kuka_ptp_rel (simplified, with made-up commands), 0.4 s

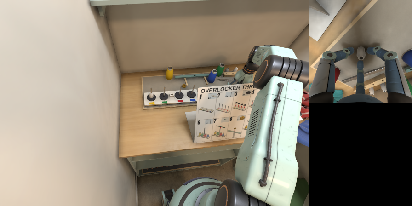R joints 34 62 52 3 62 -53, 556 -376 46, 0 0 -100, 95 30 0, 38, tips 0 -27 147, 23 13 146, -24 13 147. Torso joints 315. Base. Camera 41 201 707, 58 -7 -81, -12 -99 0

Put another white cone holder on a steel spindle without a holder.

PTP_REL {A1 -0.01, A2 0.44, A3 -0.16, A4 0.01, A5 -0.27, A6 0.00}
GRIP(36.1)
SET_thumb({thumb_x 0.0, thumb_y 2.9, thumb_z 0.0})
SET_index({index_x -2.7, index_y -1.4, index_z -0.2})
SET_middle({middle_x 2.0, middle_y -1.1, middle_z 0.0})
